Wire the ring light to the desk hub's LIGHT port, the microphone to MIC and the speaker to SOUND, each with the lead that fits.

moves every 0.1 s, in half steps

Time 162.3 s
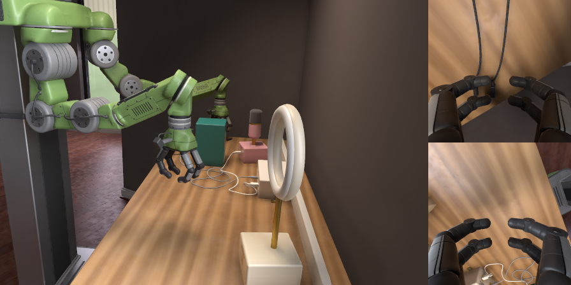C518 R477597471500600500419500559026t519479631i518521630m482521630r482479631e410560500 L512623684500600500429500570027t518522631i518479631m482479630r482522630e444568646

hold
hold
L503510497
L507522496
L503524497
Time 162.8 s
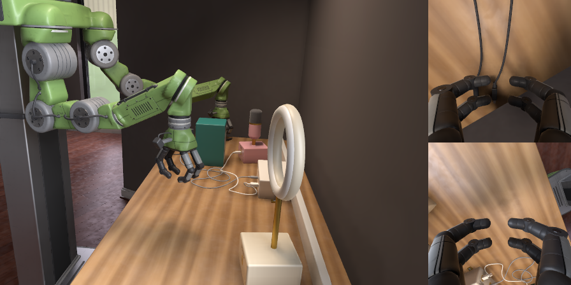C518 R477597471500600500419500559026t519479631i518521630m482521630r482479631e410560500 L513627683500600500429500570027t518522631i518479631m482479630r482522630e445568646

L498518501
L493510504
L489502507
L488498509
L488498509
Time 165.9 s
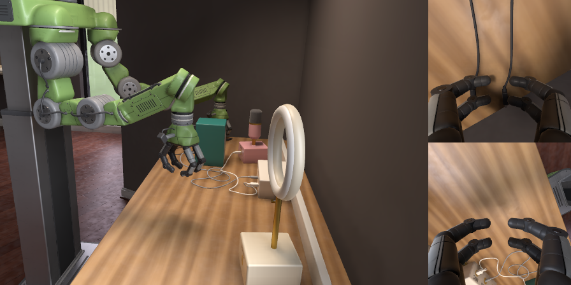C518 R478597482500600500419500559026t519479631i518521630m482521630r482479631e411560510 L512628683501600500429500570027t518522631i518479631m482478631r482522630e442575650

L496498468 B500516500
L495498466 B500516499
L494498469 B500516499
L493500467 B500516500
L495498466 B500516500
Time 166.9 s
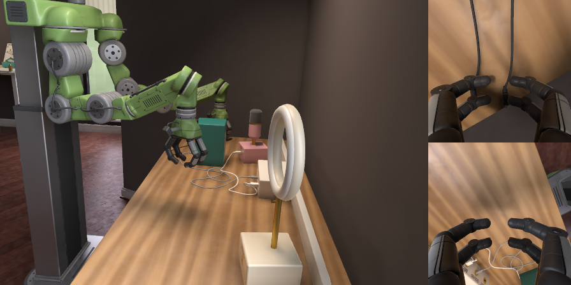C518 R480597499500600500419500559026t519479631i518521630m482521630r482479631e413560527 L512628683501600500429500570027t518522631i518479631m482478631r482522630e439580658

L496498476 B500512500
L494498479 B500510500
L495498483 B500509500
L496498485 B500508500
L496498486 B500506500
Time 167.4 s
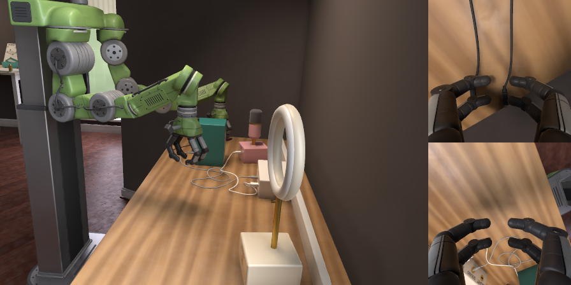C518 R480597504500600500419500559026t519479631i518521630m482521630r482479631e413560533 L511628683500600500429500570027t518522631i518479631m482478631r482522630e439581661

L497498490 B500504500
L498496494 B500503500
L499496496
hold
hold
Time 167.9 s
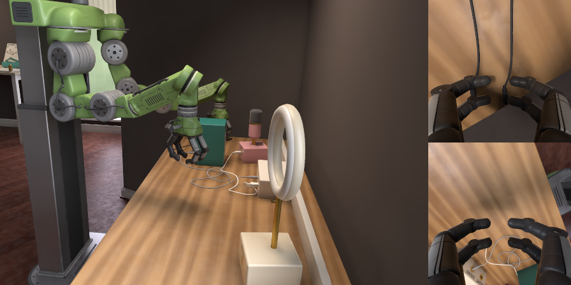C518 R480597505500600500419500559026t519479631i518521630m482521630r482479631e413560534 L512628683500600500429500570027t518522631i518479631m482478631r482522630e439581662

L502498508500498500500t500499500m500501500r500499500
L507498519500494500500t500496498i500506498m500506497r500494498
L515500533500490500500t500498500i500502500m500503500r500498500
L521502542500488500500t500497498i500505498m500505498r500496498
L521504542500490500500t500493497i500510495m500510495r500490495
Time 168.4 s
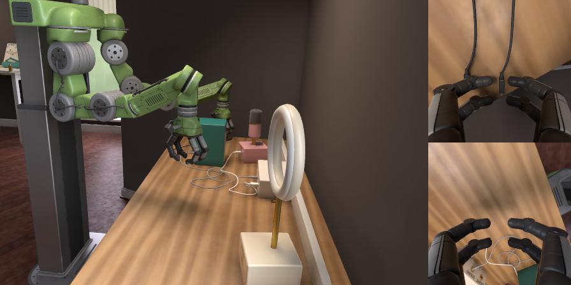C518 R480597505500600500419500559026t519479631i518521630m482521630r482479631e413560534 L515628689500600500424500565021t518519630i518482630m482482630r482519630e443579665

L518506537502490499500t500501500i500501500m500501500r500499500
L510512522t500497500i500505499m500505499r500495499
L503516510499496498500t500501502i500499503m500499503r500502503
L499514502499498498500t500496501i500502502m500503502r500498502
L498508501t500496501i500502502m500503502r500498502
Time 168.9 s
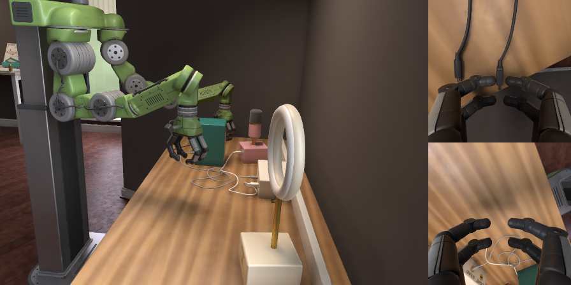C518 R480597505500600500419500559026t519479631i518521630m482521630r482479631e413560534 L518632695500600500421500561012t518515630i518487630m482488630r482514630e446577668

Lt500495501i500504501m500504501r500497501
Lt500496500i500505500m500505500r500496500
Lt500501500i500500501m500505500r500495500
Li500499500m500505500
Lr500496500
Lr500495500
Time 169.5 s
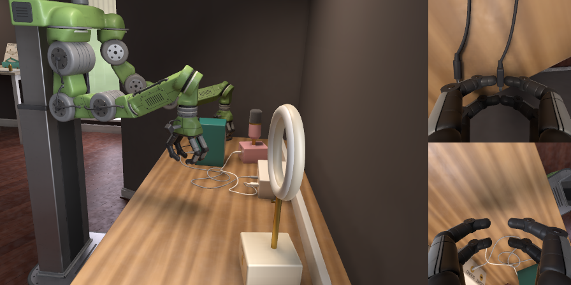C518 R480597505500600500419500559026t519479631i518521630m482521630r482479631e413560534 L518632695500600500421500561009t518513631i518488631m482494631r482508630e446578668

Lt500492496i500512493m500510493r500490494
Lt500485491i500523485m500520484r500480485
Lt500480487i500528478m500527476r500474477
Li500527479
Lt500481487i500528478m500526478r500475479
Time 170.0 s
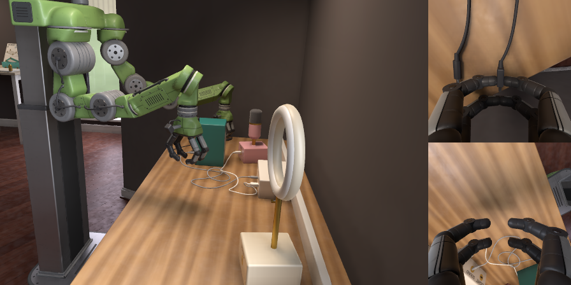C518 R480597505500600500419500559026t519479631i518521630m482521630r482479631e413560534 L518632695500600500421500561004t518510630i518490630m482496629r482506629e446578668

hold
hold
L498492499
L498484499
L497470495500502500500
L491460488500504500500
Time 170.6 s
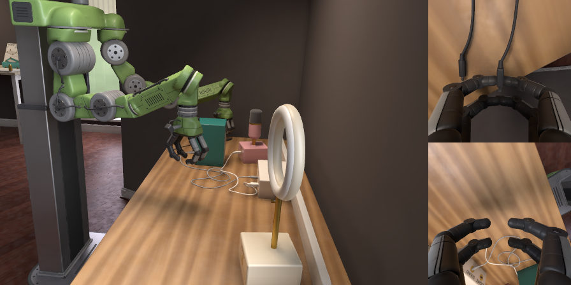C518 R480597505500600500419500559026t519479631i518521630m482521630r482479631e413560534 L518628694500600500421500562004t518510630i518490631m482496629r482506629e446577668

L478456473500510500500
L465458453500516500500
L453464432501524502500
L443470418501528502500
L436476407499532502500
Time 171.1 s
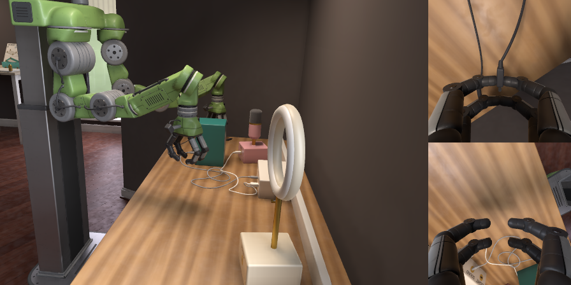C518 R480597505500600500419500559026t519479631i518521630m482521630r482479631e413560534 L506618678501600501435500576004t518510630i518490631m482496629r482506629e436579660

L433480404499532502500
L431482404499530502500
L431484404499530502500
L431488404499526504500
L430490407499524504500
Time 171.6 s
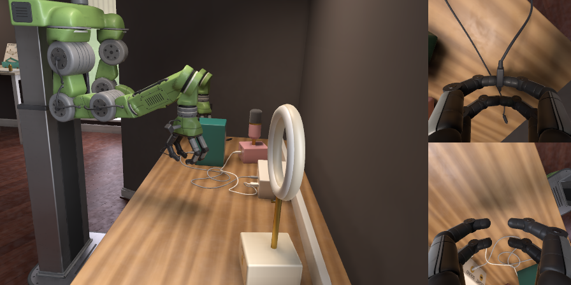C518 R480597505500600500419500559026t519479631i518521630m482521630r482479631e413560534 L488614652501600501458500591004t518510630i518490631m482496629r482506629e418580649

L430492407499522502500
L430494405499520502500
L435496401499518502500
L445498399499516502500
L458498395499510502500
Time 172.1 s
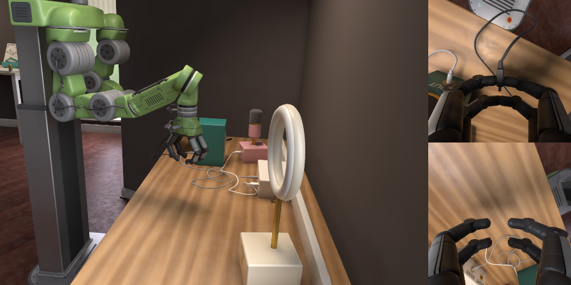C518 R480597505500600500419500559026t519479631i518521630m482521630r482479631e413560534 L473612628501600501472499596004t518510630i518490631m482496629r482506629e402578644

L469498390
L478500386
L484502382
Re500502500 L486500382498498501500e527488460
L490496383496496499500e530486455
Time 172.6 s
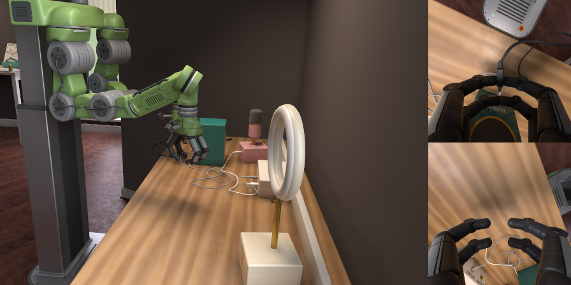C518 R480597505500600500419500559026t519479631i518521630m482521630r482479631e413560534 L467612594500600501473499596004t518510630i518490631m482496629r482506629e407576636

L504490387490494494500e531492455
L517484392485490490500e530494455
L535474398479486483500
L551466404473482476500
L562456411468480473500
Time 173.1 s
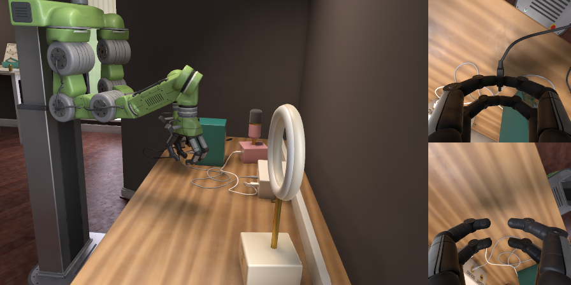C518 R480597505500600500419500559026t519479631i518521630m482521630r482479631e413561534 L477606565515598487463518591004t518510630i518490631m482496629r482506629e415576623

L567448418466480472500
L572440429465480470500
L576436437464480466500
L580434442463482462500
L583434445462486456500
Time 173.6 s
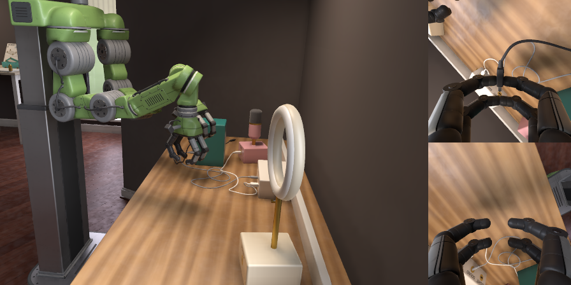C518 R480597505500600500419500559026t519479631i518521630m482521630r482479631e413561534 L499589546546581464459556573004t518510630i518490631m482496629r482506629e422579615

R499496502 L583436447458488451500
R503494503502500499500t500498500i500502500m500502500r500498500 L582438450457492447500
R515482509510500499500 L571442457462496448500
R528470513520502497500 L557448466467496453500
R547454521530504496500 L537462476476498465500
